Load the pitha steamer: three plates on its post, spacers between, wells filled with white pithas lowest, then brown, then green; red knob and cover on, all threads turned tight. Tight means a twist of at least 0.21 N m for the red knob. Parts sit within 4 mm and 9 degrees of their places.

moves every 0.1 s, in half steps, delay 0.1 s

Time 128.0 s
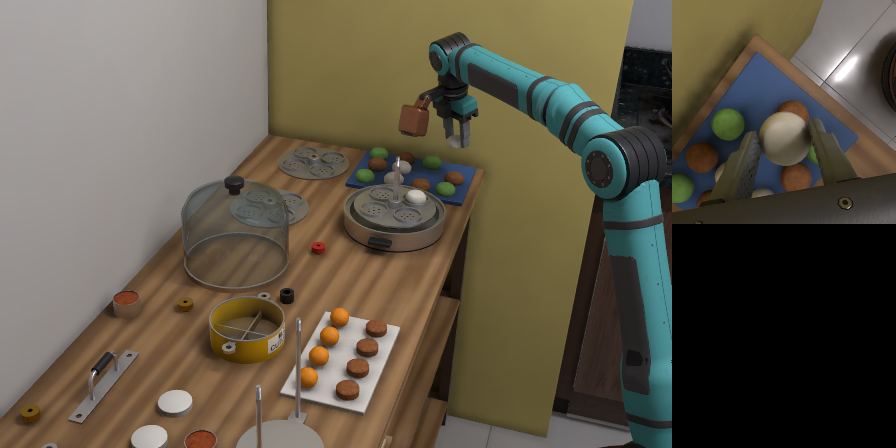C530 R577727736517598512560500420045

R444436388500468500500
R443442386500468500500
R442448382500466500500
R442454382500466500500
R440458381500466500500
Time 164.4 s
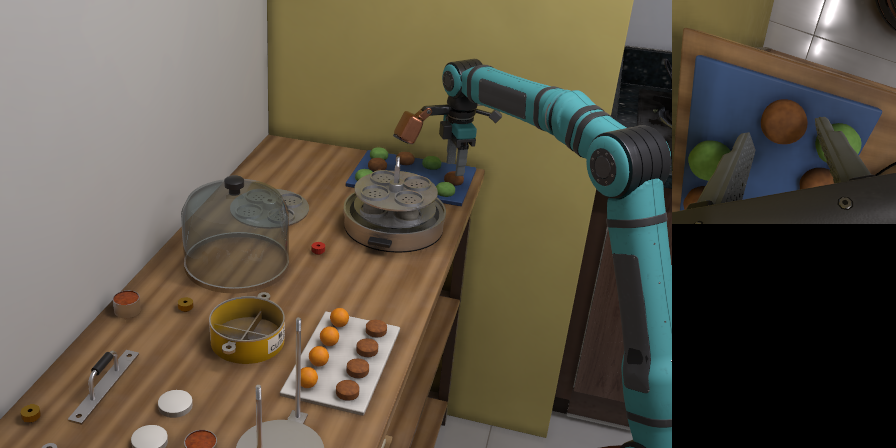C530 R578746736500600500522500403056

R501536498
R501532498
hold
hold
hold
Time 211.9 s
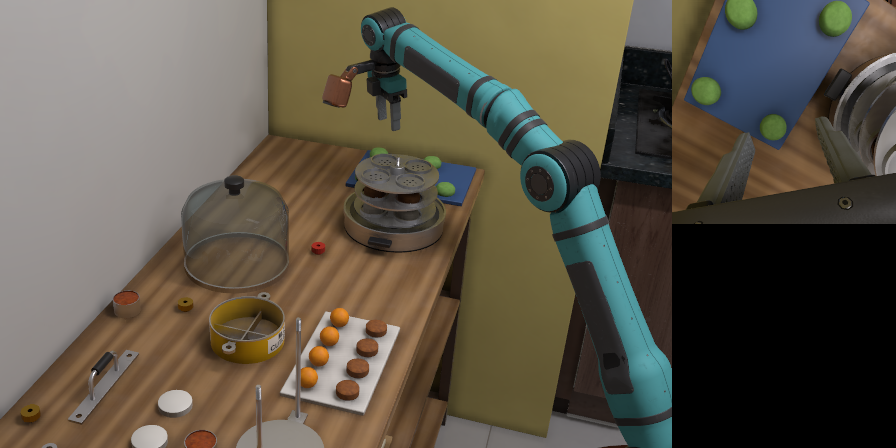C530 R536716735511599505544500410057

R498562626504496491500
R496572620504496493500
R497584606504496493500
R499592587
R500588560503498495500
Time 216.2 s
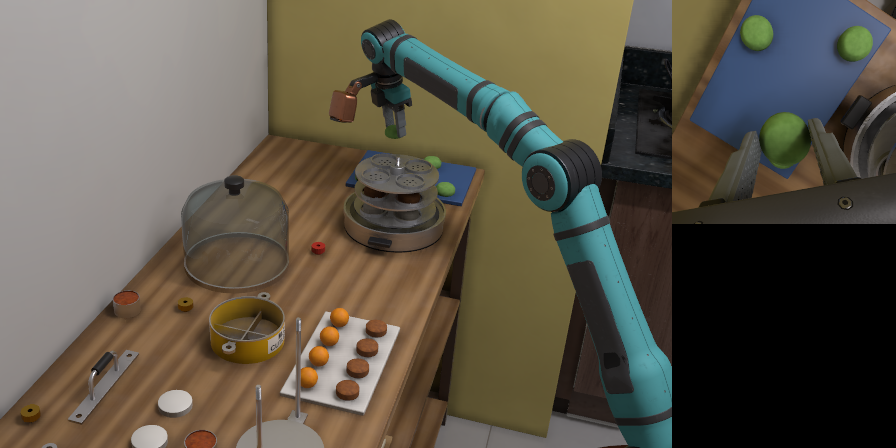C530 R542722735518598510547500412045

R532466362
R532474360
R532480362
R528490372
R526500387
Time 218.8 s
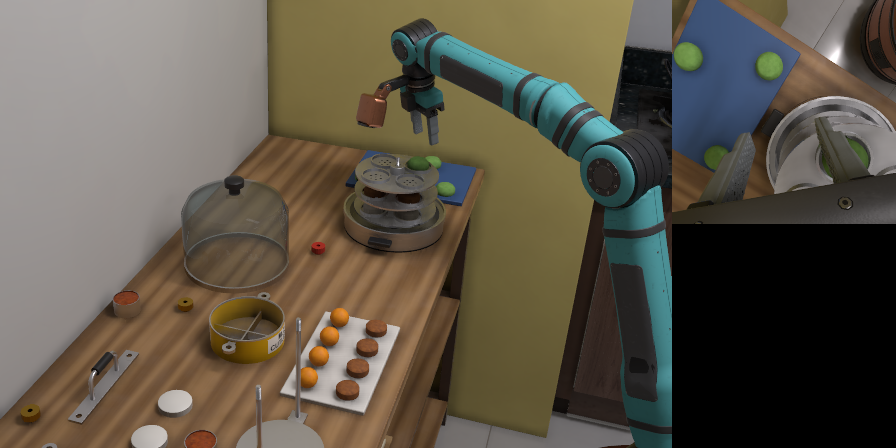C530 R557713711518598509547499412057

R535536627
R534544623
R533552620
R532562616
R529572608
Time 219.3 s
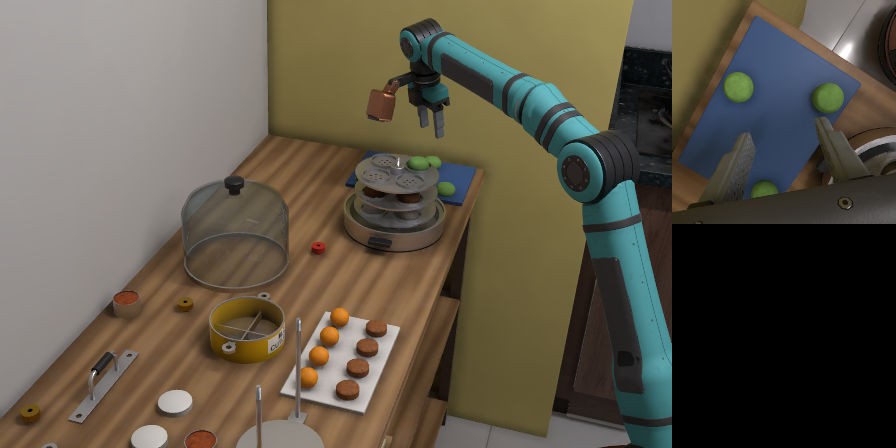C530 R563722738518598509547499412057

R526582597
R521588577502500500500
R518584555
R512574532
R506552515
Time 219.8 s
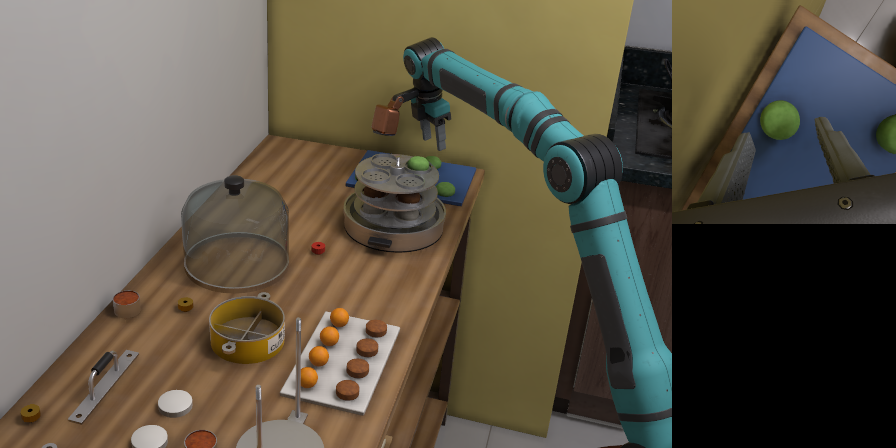C530 R567740756518598509547499411057

R503528505
hold
hold
hold
R501510498500500500497
R501524498500500500496
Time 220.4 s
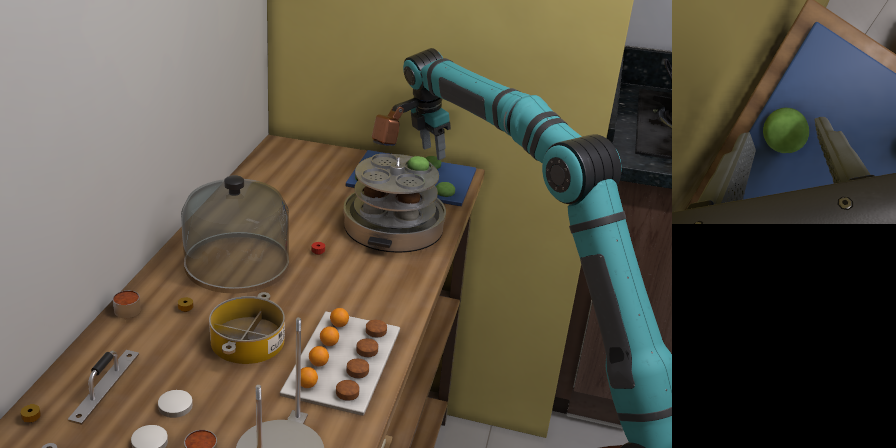C530 R567745757519598509547500412057

R501536498
R501536498
R503524497
hold
hold
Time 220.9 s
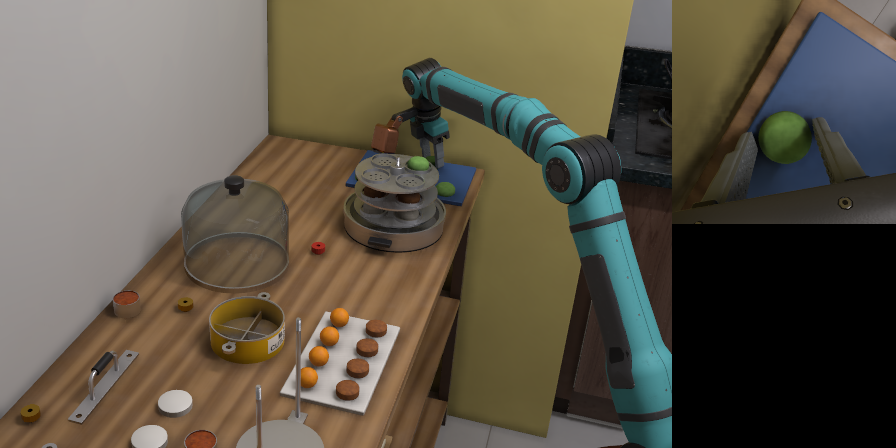C530 R567752757519598509547500412053

hold
hold
R501496498500500500497
hold
R501496498500500500497
hold
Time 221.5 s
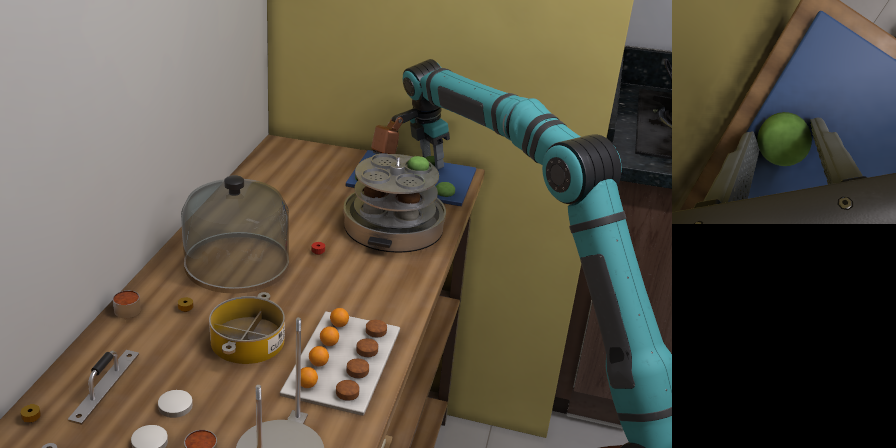C530 R567752757519598509547499412050

R502498500502500500497
hold
R501486498
R501466494500502502500
R497438480500510502500
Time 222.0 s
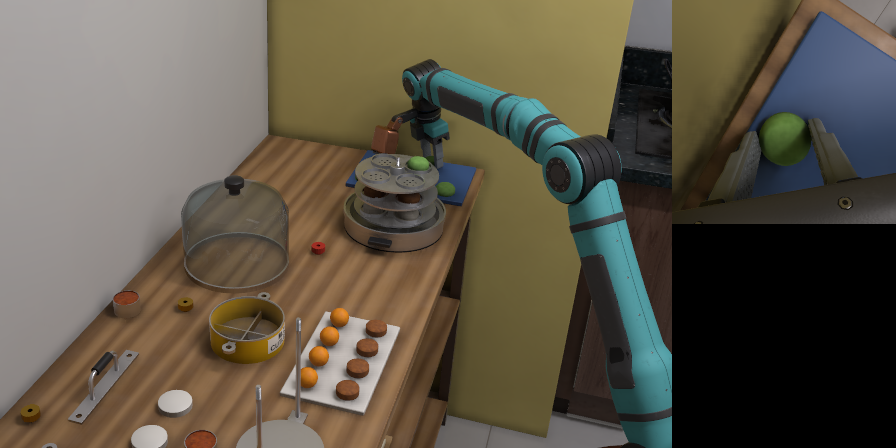C530 R567752757519598510547500412045

R491410457500522502497
R485394432500536500496
R480390410500550500508
R474398395500558500500
R474406385500564500508
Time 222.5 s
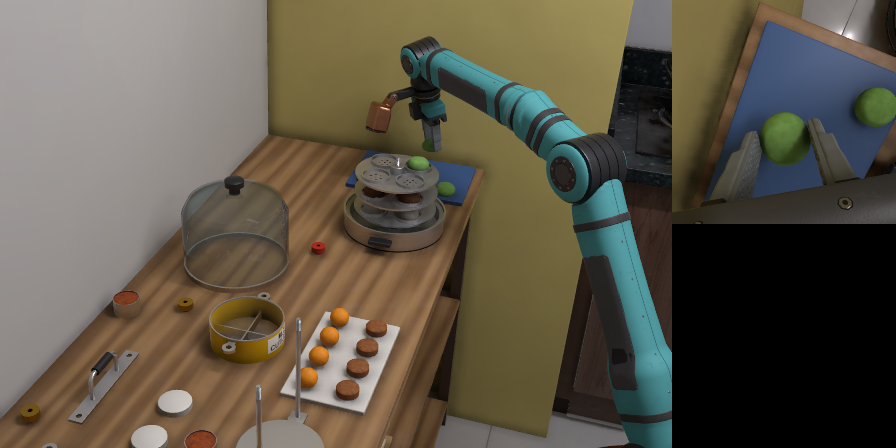C530 R565733746520598506526500404044

R472416377498568500500
R469420372498572500500
R468428368498574500500
R467432364500574500500
R466440362500576500500
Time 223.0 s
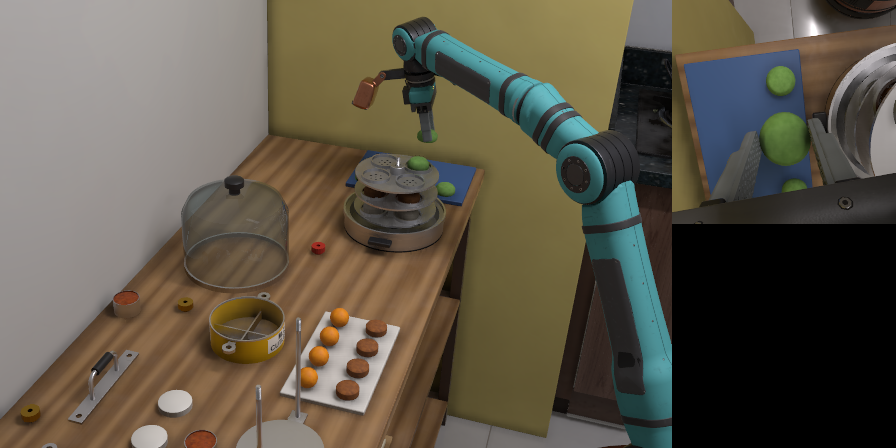C530 R558716718520598494471500404044

R466444360500578502500
R463454359499580502500
R463462357499580502500
R463478357498580500500
R461496359500580500500
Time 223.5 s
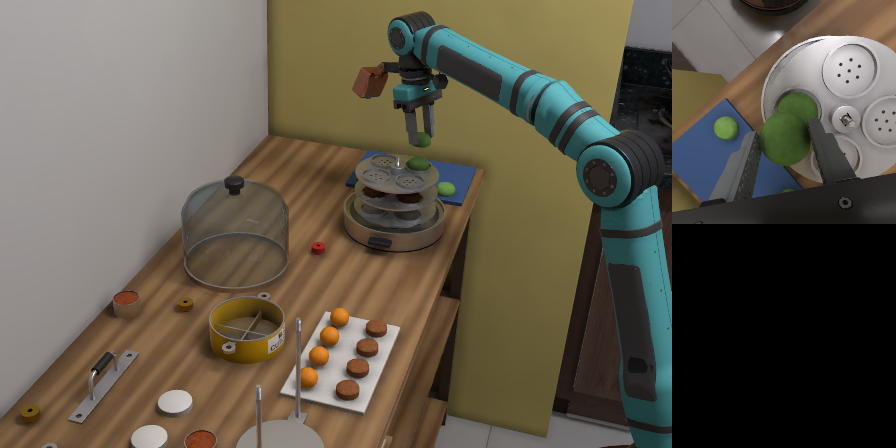C530 R551707691514598485428500431044

R469524380500568500500
R477552413500550502500
R488568449500530502500
R494564477
R500546490
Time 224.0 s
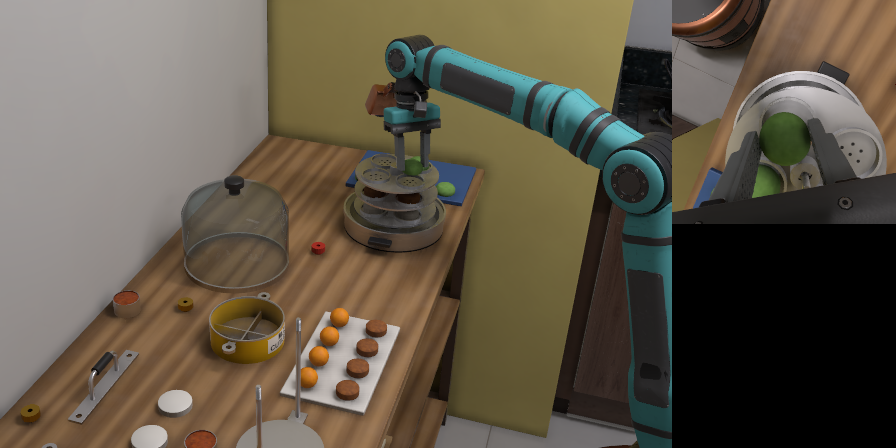C530 R546715672507598481407500464044

R501522496
R503506497
hold
hold
hold
R501496498500500500513
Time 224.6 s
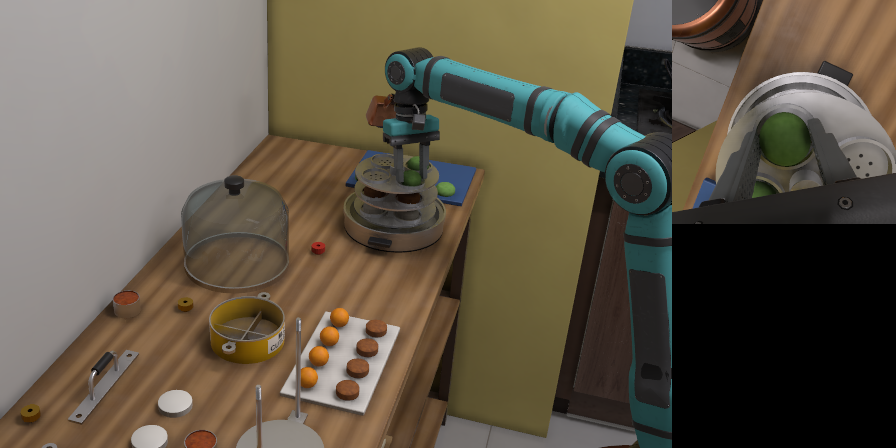C530 R546720671507598481406500465044

hold
hold
hold
R502494500
R502480500
R505460503500502500500
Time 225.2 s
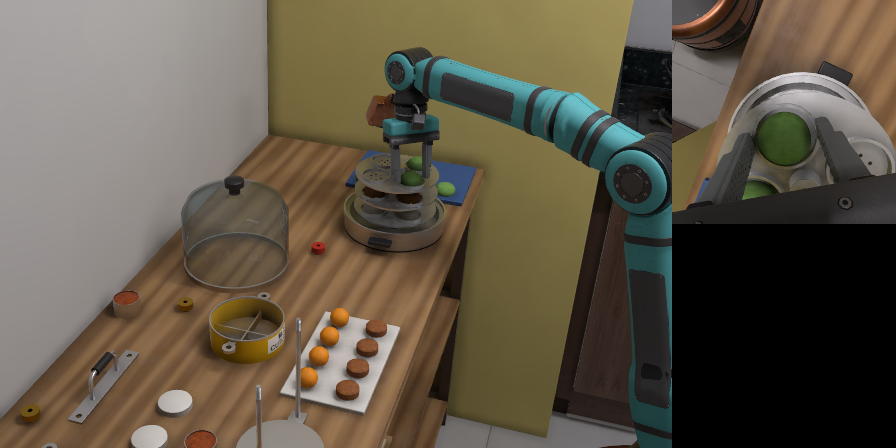C530 R546720671507598481406500465057

R513440518502514501500
R522430538504528501500
R537446567509548502500
R549470591511564502500
R557500608513572501500
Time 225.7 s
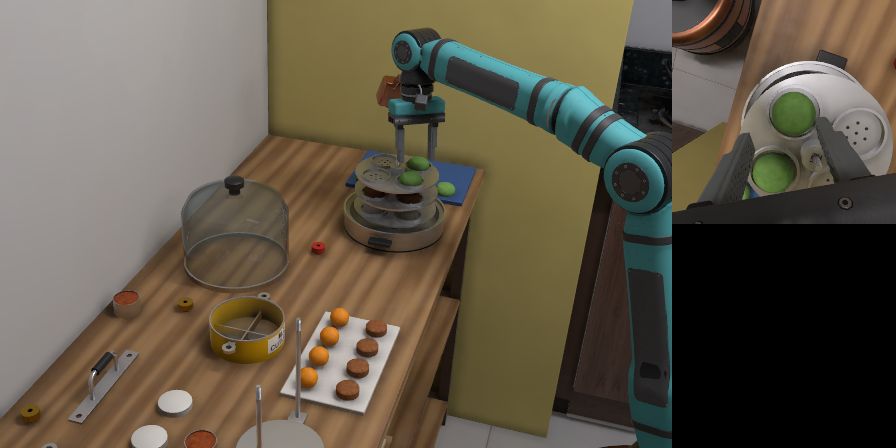C530 R549710677504598482402500478057

R562522610514576499500
R560542609514574497500
R558554603514572497500
R557566599513568495500
R556576593511564495500
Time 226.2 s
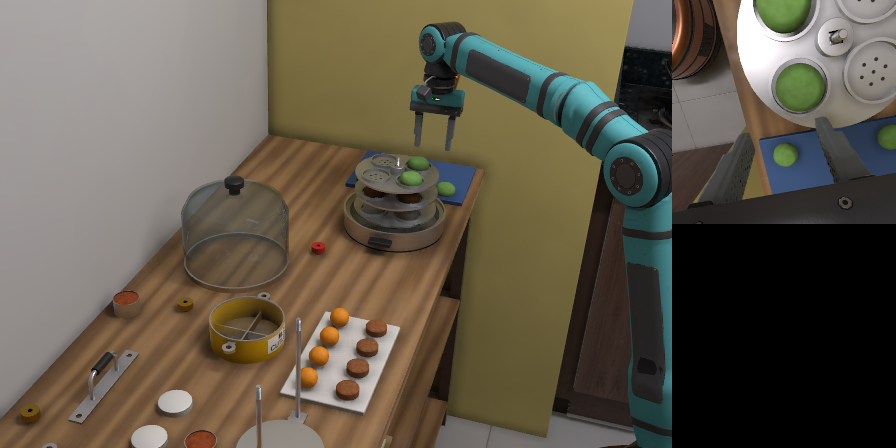C530 R560714699497600491405500530057

R551586584511558493500
R545594575509552494500
R538596561507542494500
R528592547505532497500
R519582528503520497500
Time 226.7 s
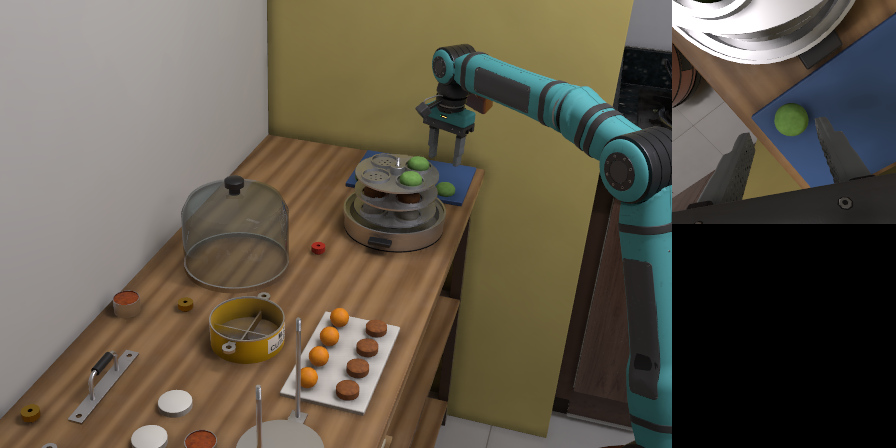C530 R569732717499600498425500566057

R510564514503510497500
R505538503
R504516499502502500500
hold
hold
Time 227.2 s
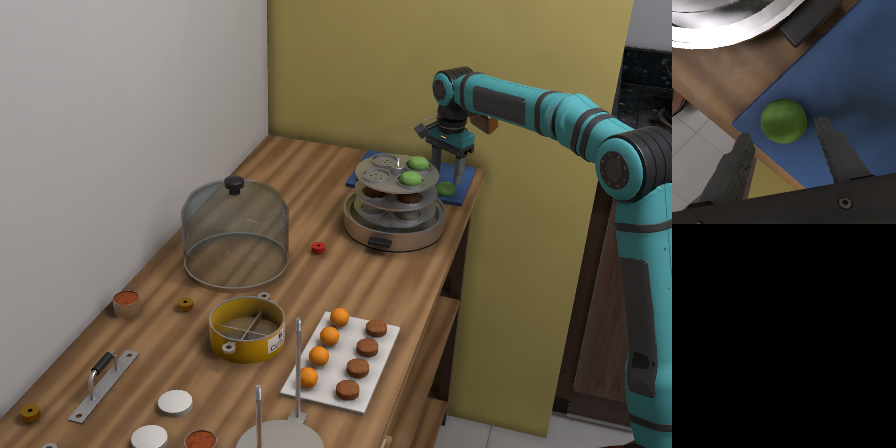C530 R571745721500600500432500573057

hold
hold
R502510500500500500497
R502524500
R502536500
R501536498
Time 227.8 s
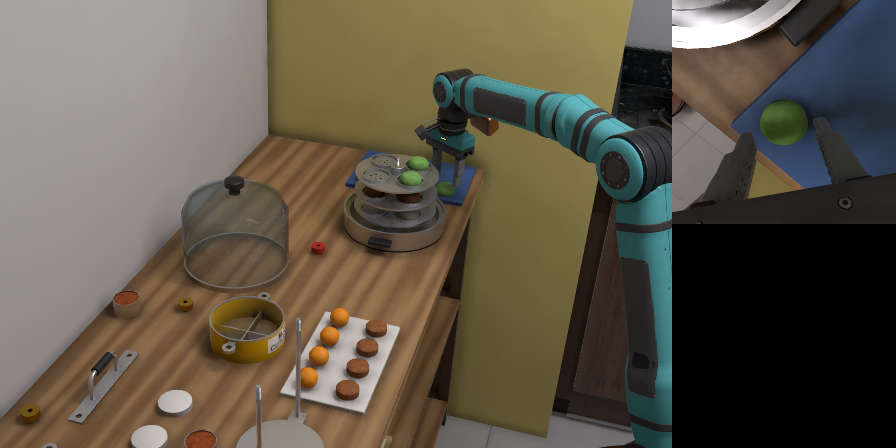C530 R572748721500600500432500573054

R501526498
hold
hold
hold
hold
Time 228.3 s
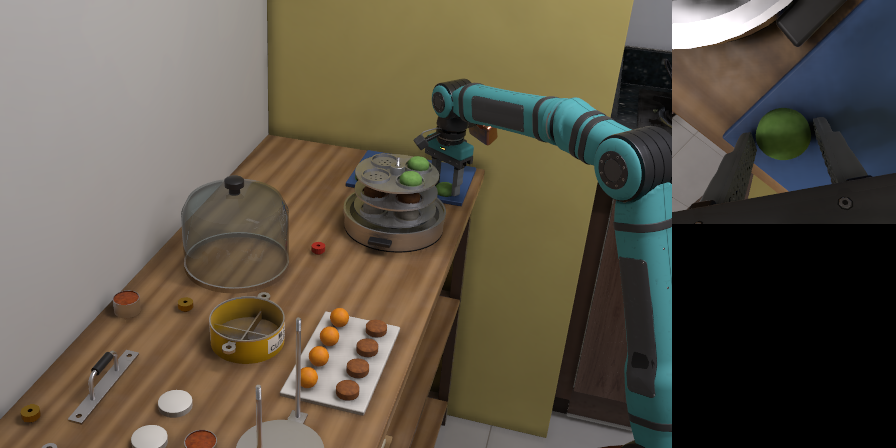C530 R572752721500600500432500573054

R501496498500500500497
R501496498500500500496
R501496498500500500497
hold
R503498497500500500497
hold
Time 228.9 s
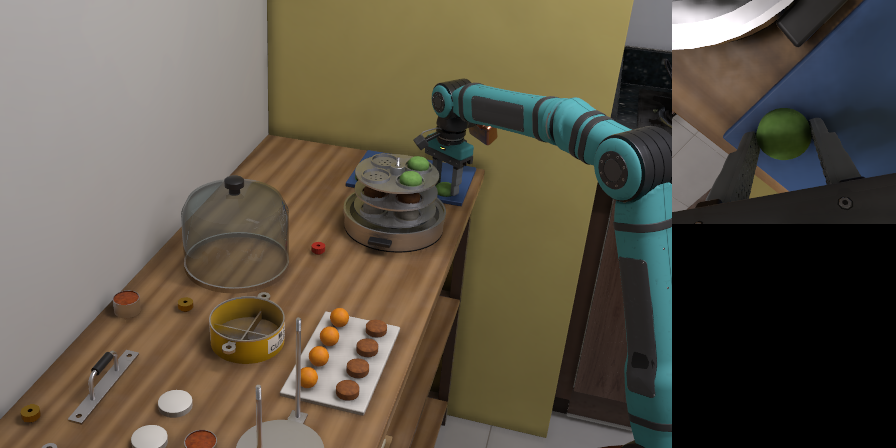C530 R572752721500600500432500573048

hold
hold
R501486498500500500497
R501466498500500500496
R497436495500502500508
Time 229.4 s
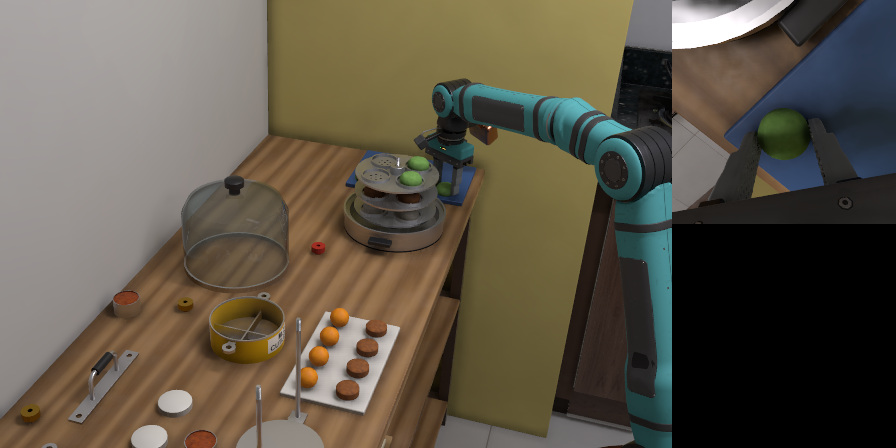C530 R572752721500600500432500573045

R489404490500508502500
R475384481500518502508
R458376471500530500500
R439380459500540500500
R424390451500550500500
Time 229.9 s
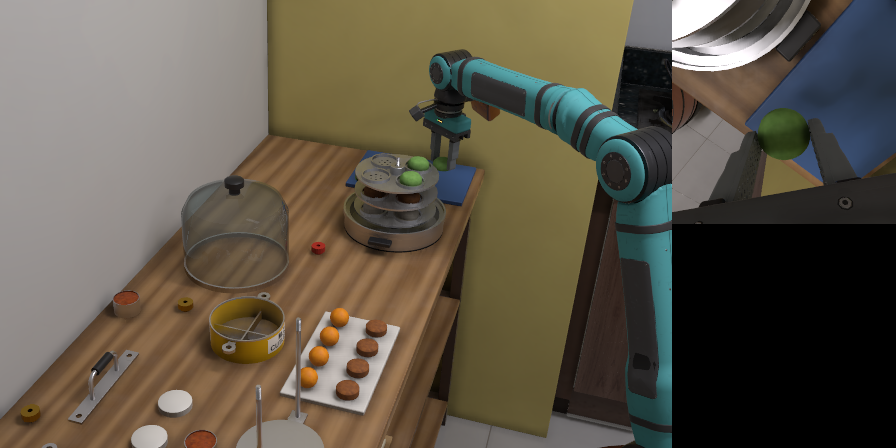C530 R567732718500600500441500581045

R412404441500558500500
R404418435500566500500
R395436431498570500500
R389454426499574502500
R395482431499570502500
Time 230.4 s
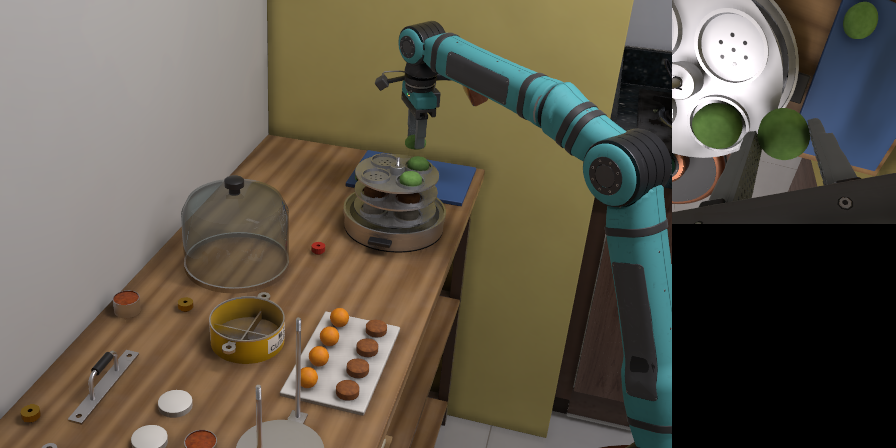C530 R548714706501600500482500598045

R412514441500560502500
R439536459498542500500
R468546477498524500500
R487538489
hold
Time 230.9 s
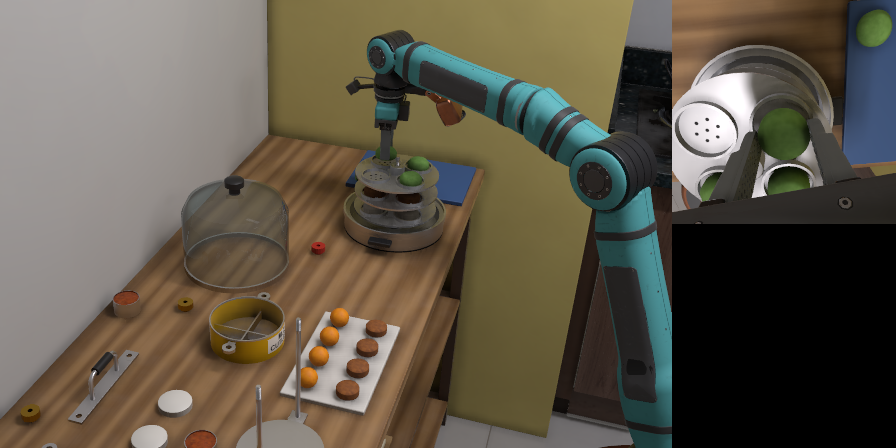C530 R533718696501600500516500599045

hold
hold
hold
R504498499500500500512
hold
hold
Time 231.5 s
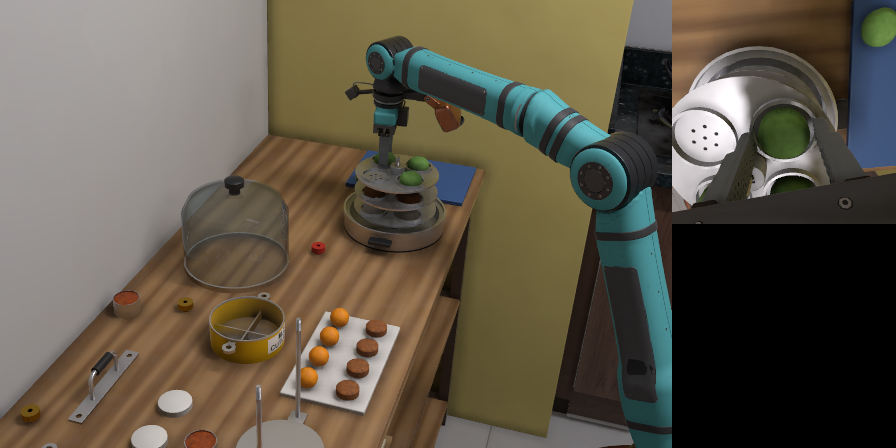C530 R533721696500600499517500599057

R501496498
R500486500
R500466502
R497450521502502501500
R490444552502504501500
R482460587500508500500
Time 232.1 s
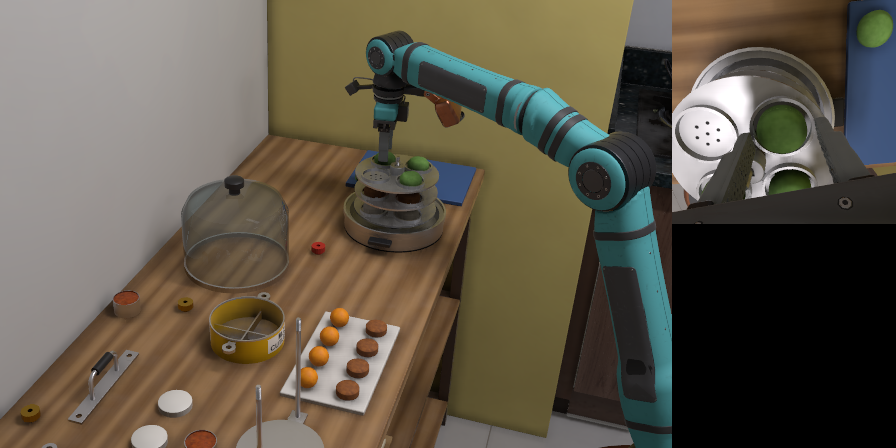C530 R532717697500600500517500599057

R477490615500510500500
R473524624500512500500
R475552624500512500500
R478574610500512500500
R481594597500510500500
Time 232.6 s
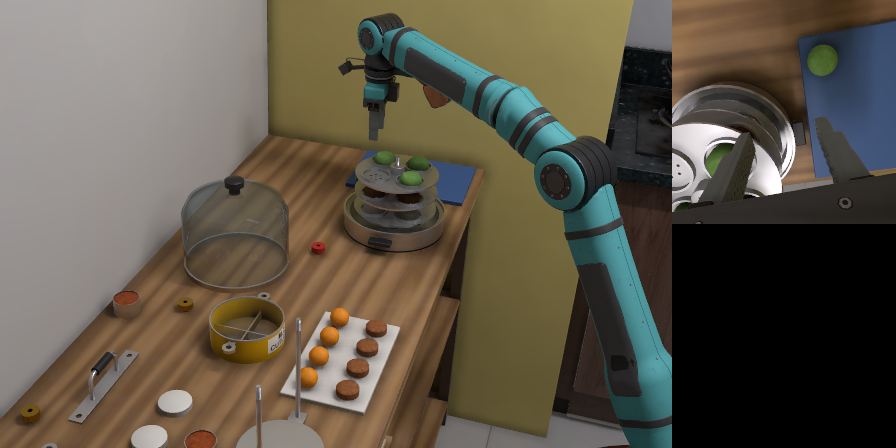C530 R527717721500600500525500597057

R486606578502508501500
R491612556
R494602534
R498584517500502500500
R499560506
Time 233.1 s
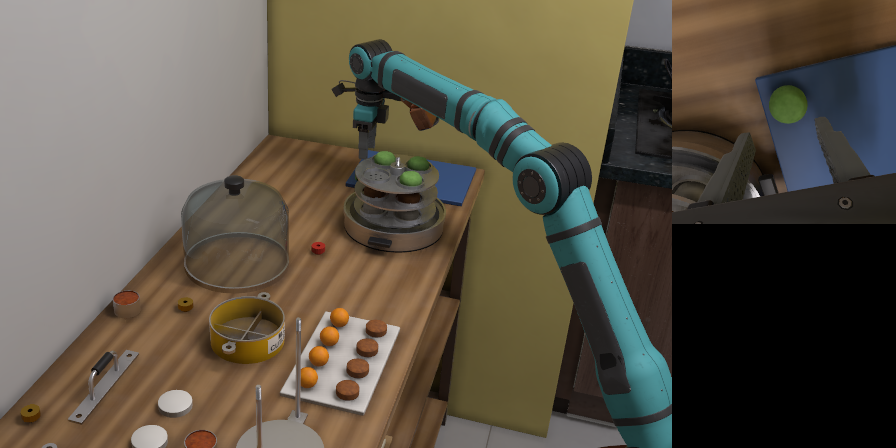C530 R524739735500600500529500596057

hold
hold
hold
hold
R502512500500500500497
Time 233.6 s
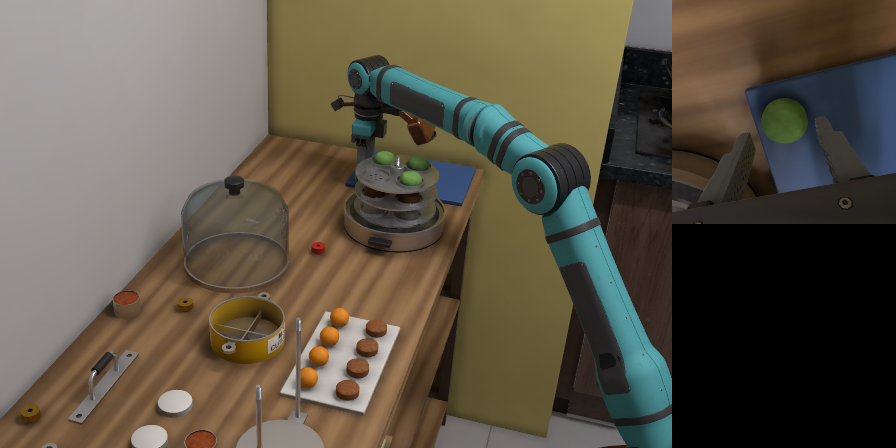C530 R523745735500600500529500596057

R502526500500500500496
R502536500
R501536498
R503522497
hold
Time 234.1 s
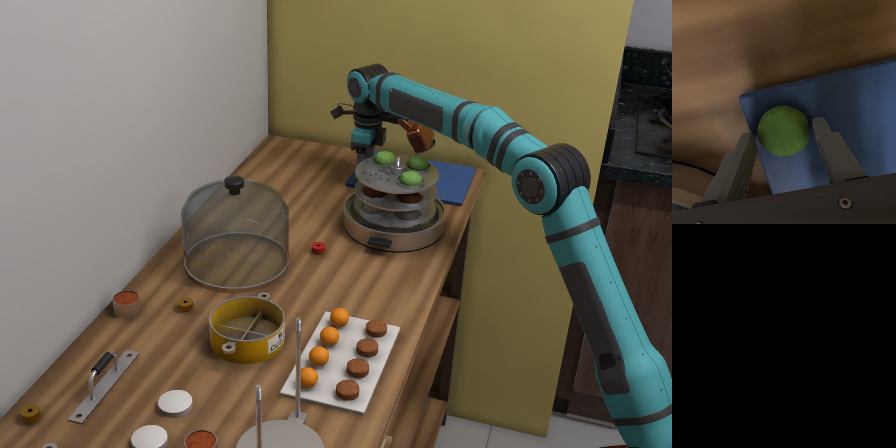C530 R523751736500600500529500596053

R501500498
hold
hold
R501496498502500500497
R503496497502500500496
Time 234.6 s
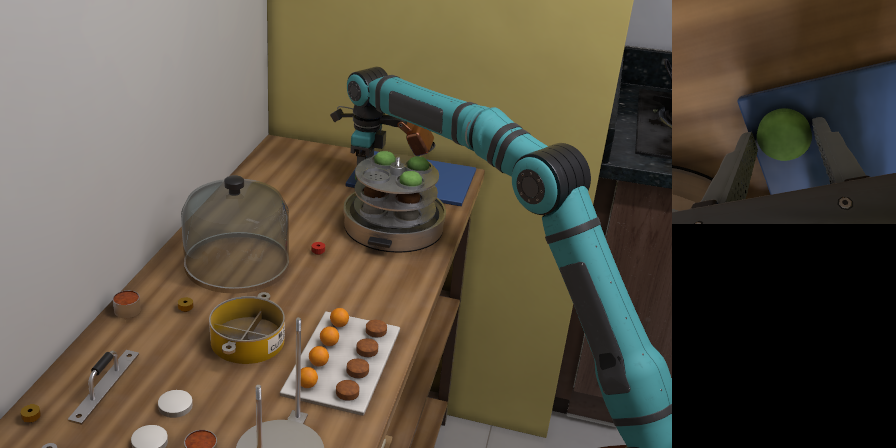C530 R523752735500600500529500596053

R503496497500500502497
hold
R502496500500500500497
hold
R501486498
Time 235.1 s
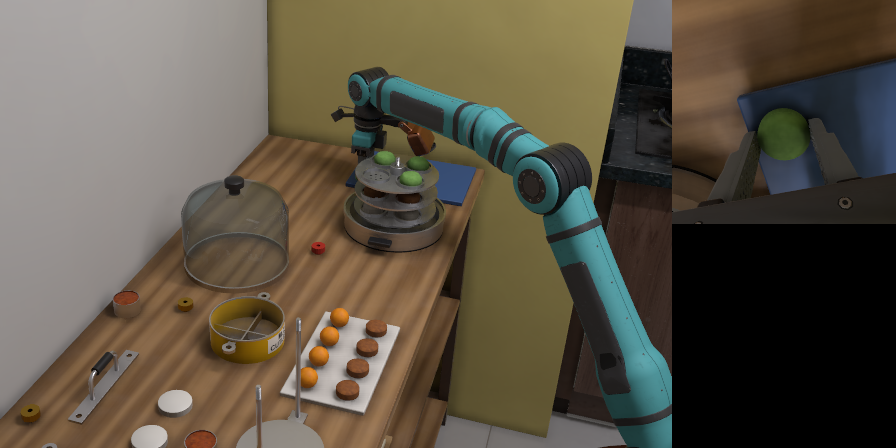C530 R524752735500600500529500596046

R501466498
R502434493500500502497
R503402485500500502508
R503380470
R505370452500500500508
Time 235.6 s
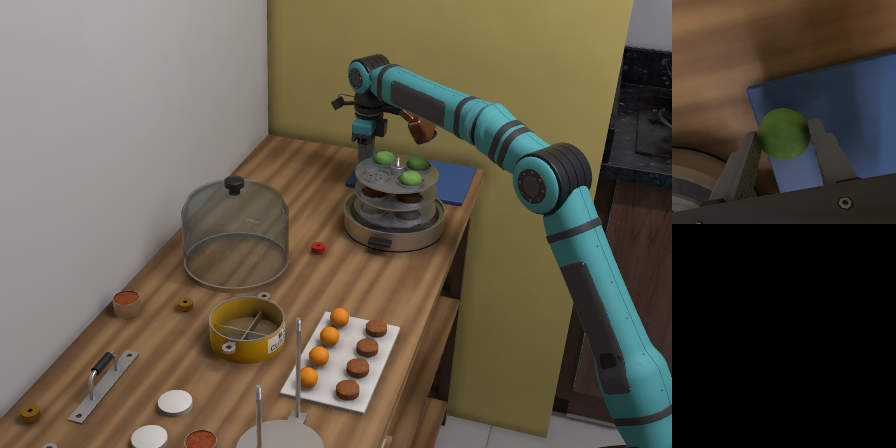C530 R524742734500600500530500596045

R506374431
R505384410
R506400391
R507416379
R509434370
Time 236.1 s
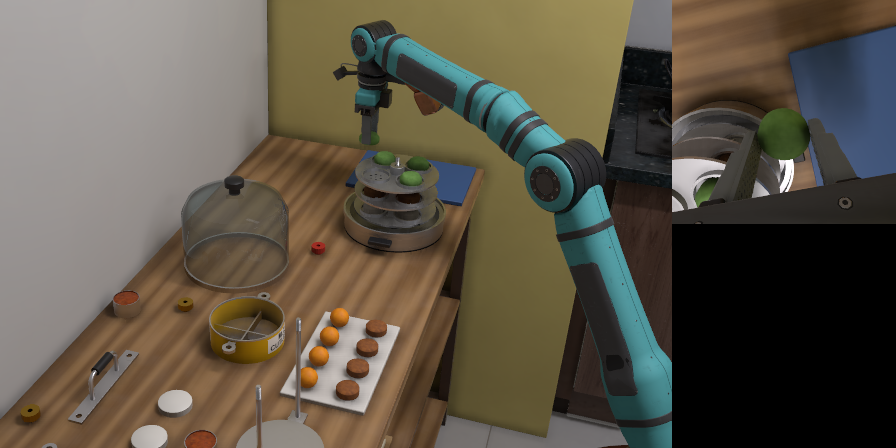C530 R525718718500600500530500596045

R508450362
R509468360
R508486356
R509510368
R508534389
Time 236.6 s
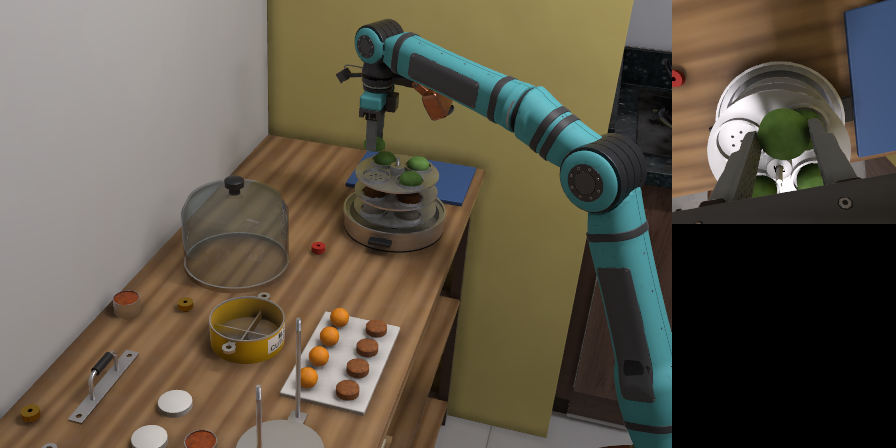C530 R527711687500600501530499596045

R506548422
R504552456
R503540481
hold
R503506497
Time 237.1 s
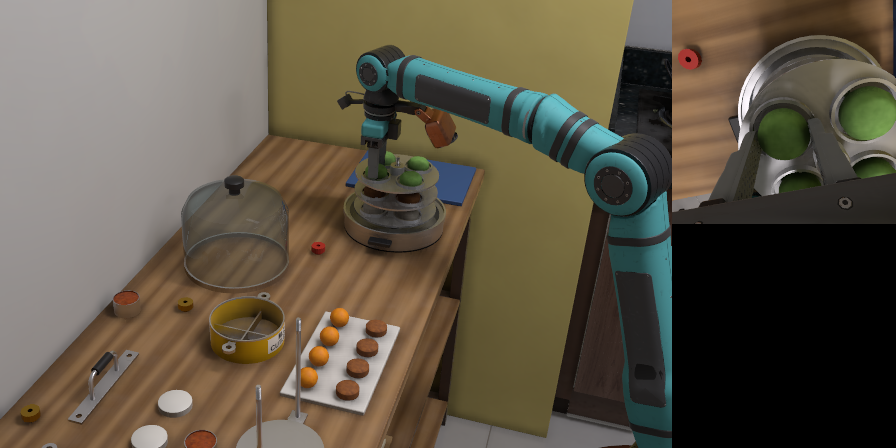C530 R527720677500600500529500596045

hold
hold
R501496498500500500512
hold
hold
hold
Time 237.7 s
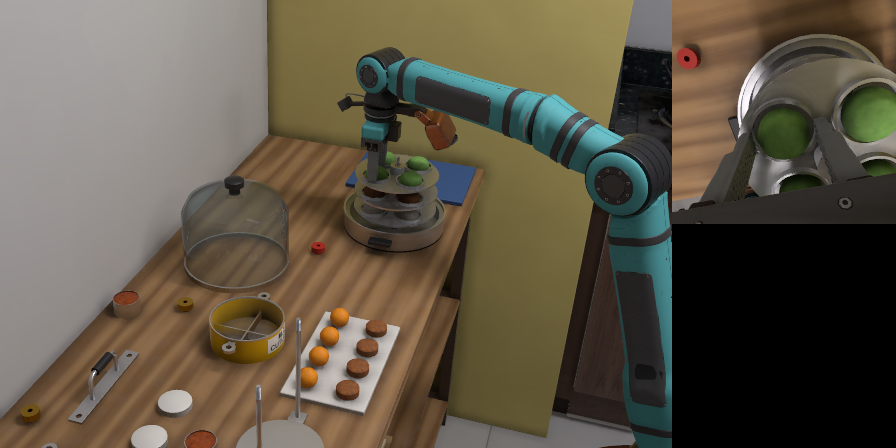C530 R527721677500600500529500596057

R501486498
R499466496
R482450484
R456446463
R429466443
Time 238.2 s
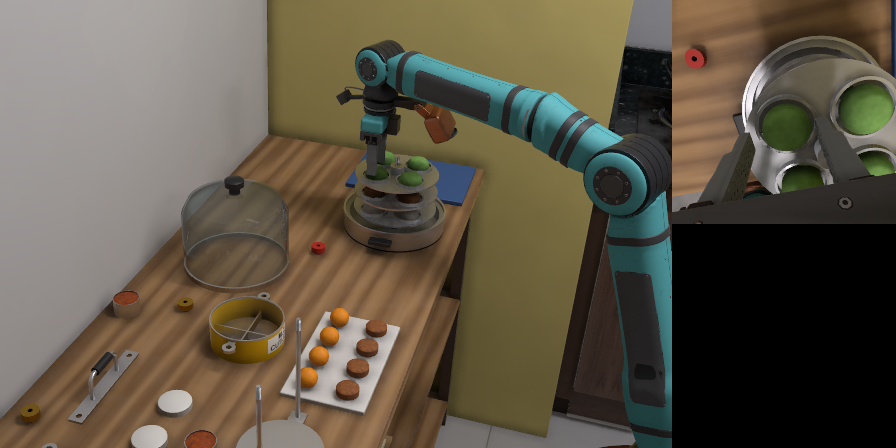C530 R526716676500600500530500596057

R408496428
R403532423
R405564424
R415586432
R430604443
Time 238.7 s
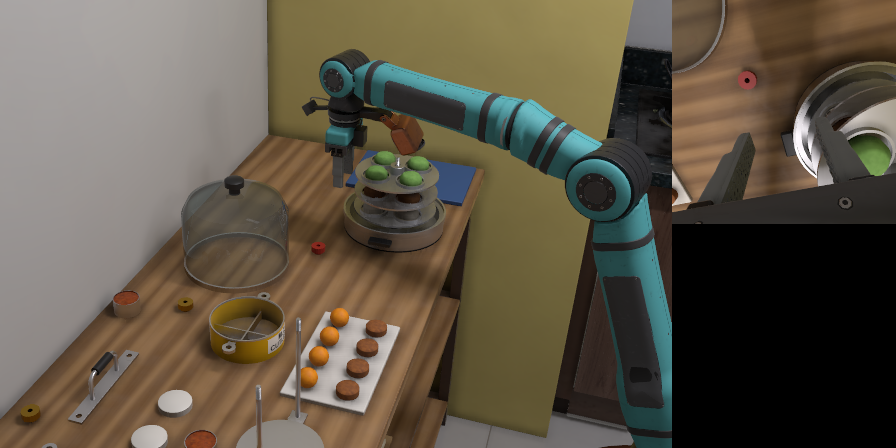C530 R507719662501600500530500596057

R446614456
R461618468
R476606479
R488586486
R496560493
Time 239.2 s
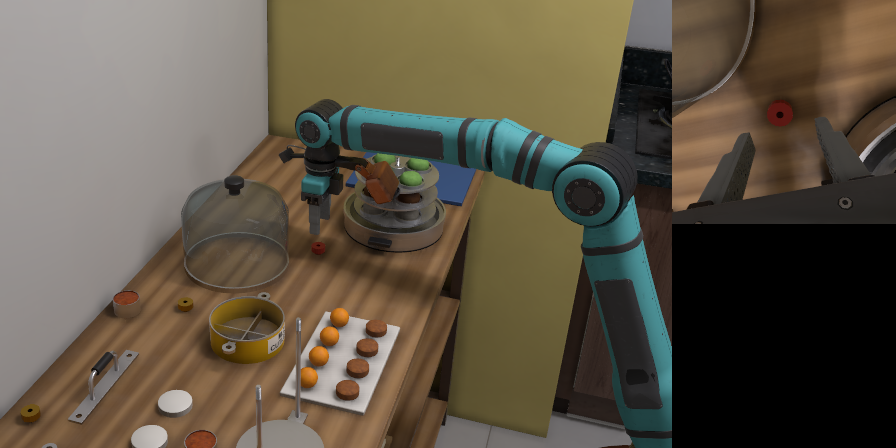C530 R497743654501600500530500596057

hold
hold
hold
hold
R501510498
R503522497
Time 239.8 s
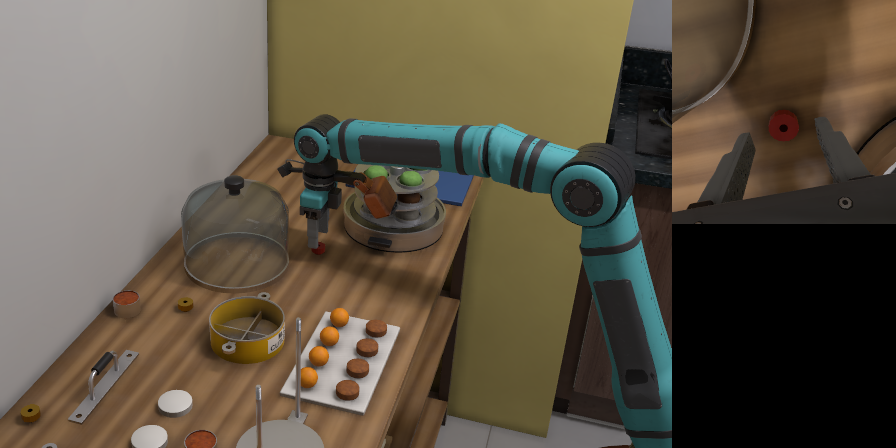C530 R497749654500600500530500596057

R503534497
R503532497
R501522498
hold
hold
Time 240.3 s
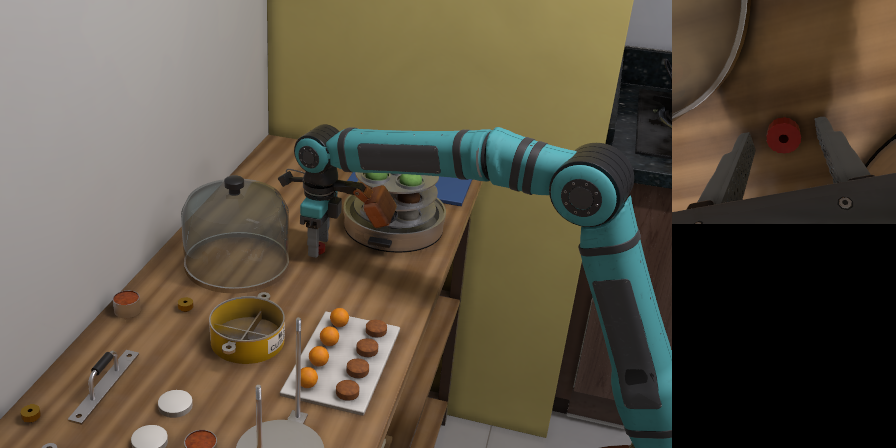C530 R497755654500600500530500596057

hold
R502498500500500500463
hold
hold
hold
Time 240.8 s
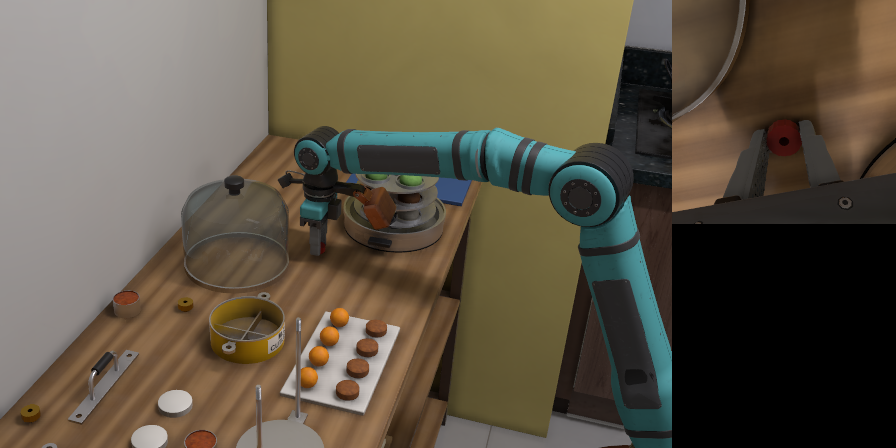C530 R497755654500600500530500596029

R501494498
R503476497
R506452501500496500500
R516418506500488502500
R527392516500478502500
R544376528500466500500
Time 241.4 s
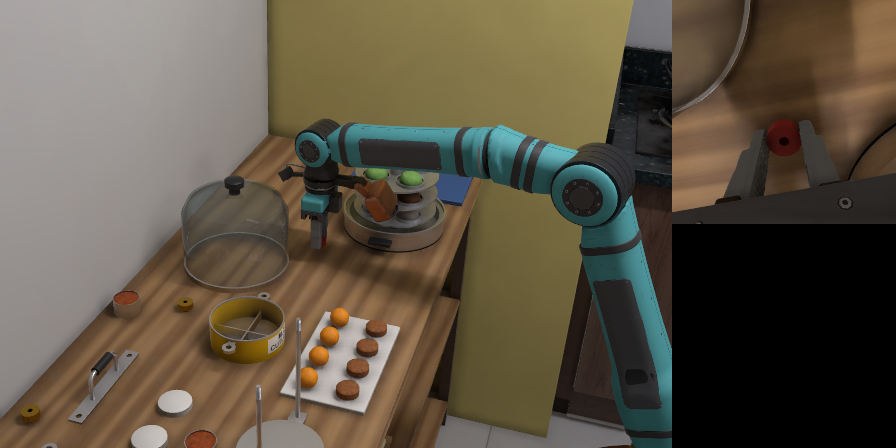C530 R498749654500600500528500596029

R558372537500456500500
R571380546502446500500
R579386553502440500500
R588394557502434500500
R593402562502428500500
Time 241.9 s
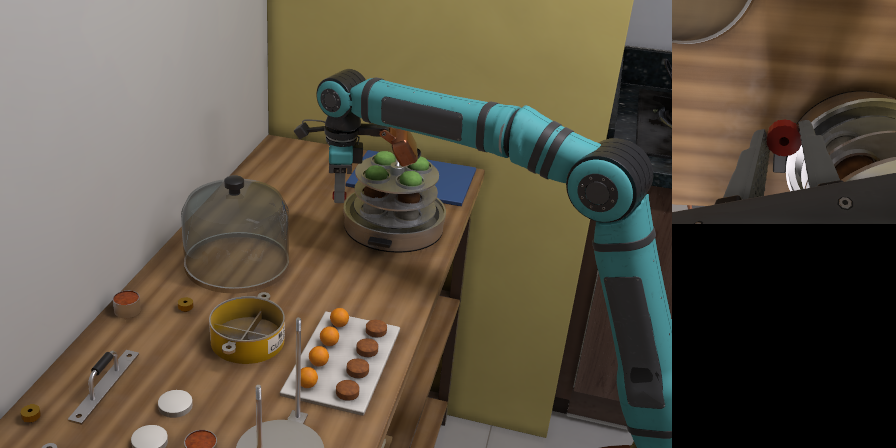C530 R509725662500600500496500600029

R599414566500424500500
R603424567502420500500
R603444567502420500500
R598466563502424500500
R576496549501442498500
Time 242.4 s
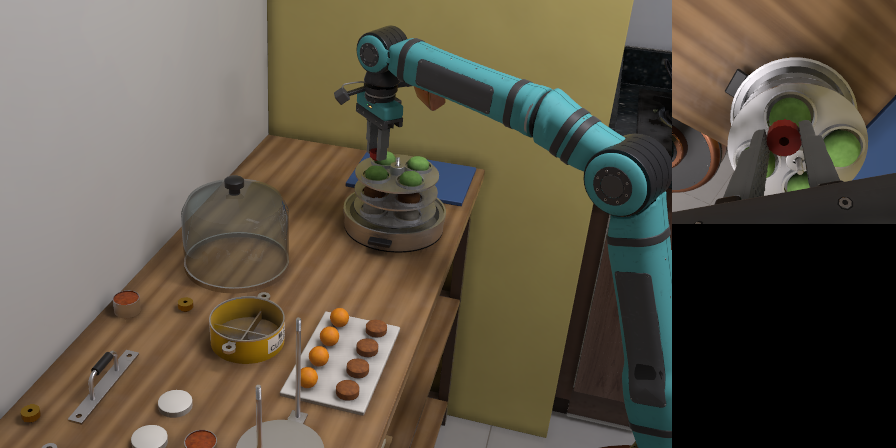C530 R529708677500600500444500583029

R549518533501462498500
R524522515502480500500
R511514503
hold
R503498497500500500500
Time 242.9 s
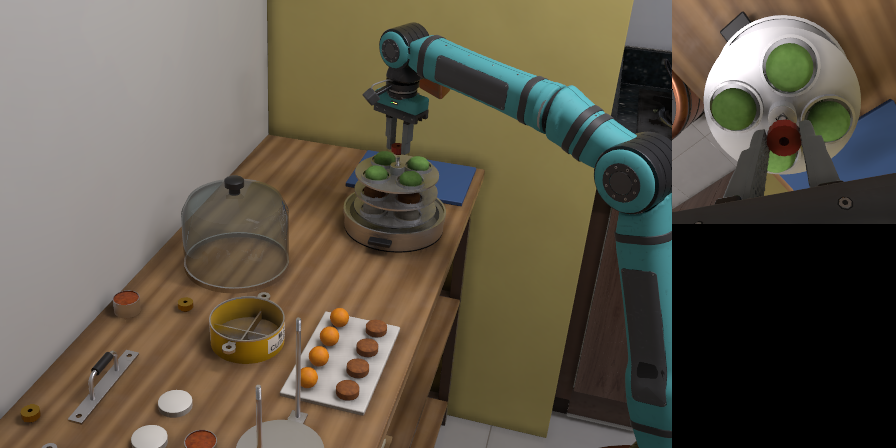C530 R539710684500600500423500564029

hold
hold
R501498498
R501502496
R501506496
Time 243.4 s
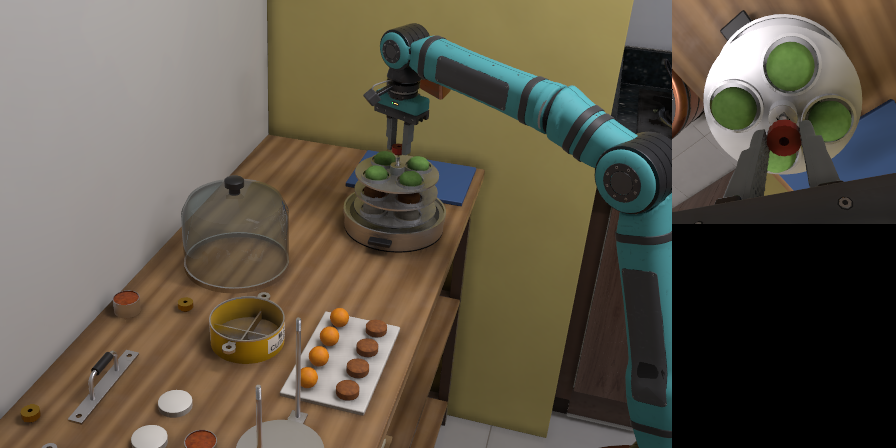C530 R539710684500600500423500564029

R501510496
R501510498
R501512498
R502512500
R503512497
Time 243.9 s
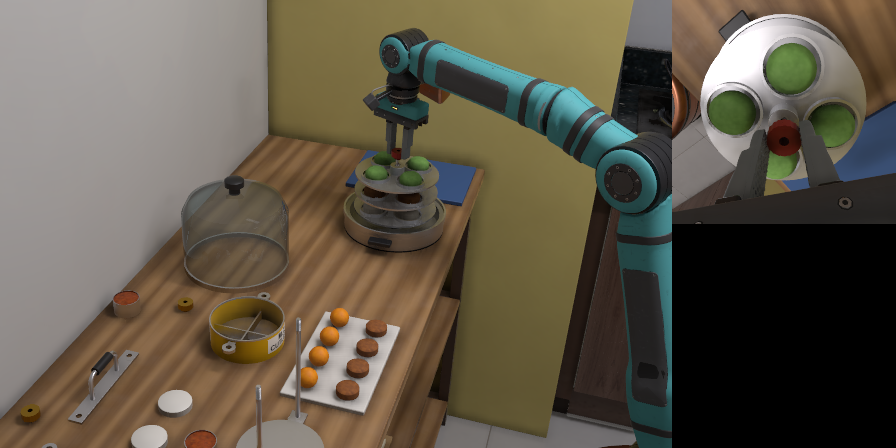C530 R539712684500600500423500564029

R503512497
R503512497
R501510498
hold
R501496498
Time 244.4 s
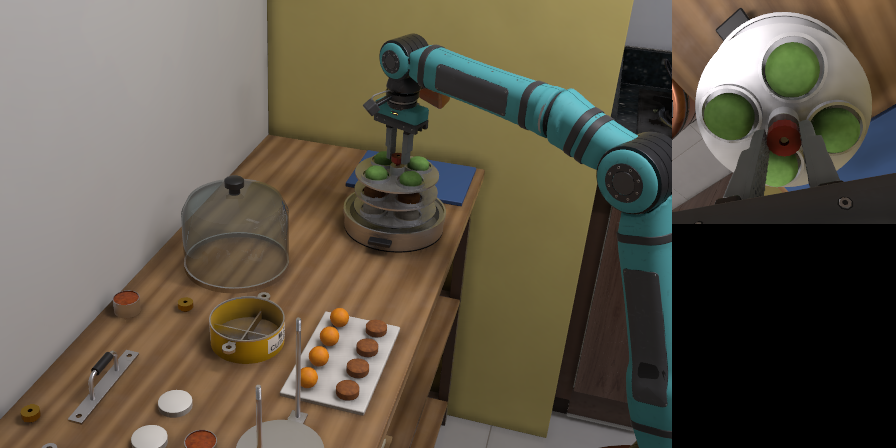C530 R539715684500600500423500564029

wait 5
R501496498500540500504
R501496498500580500500
R501496498500612500500
R501496498500622500500
R501496498500624502500
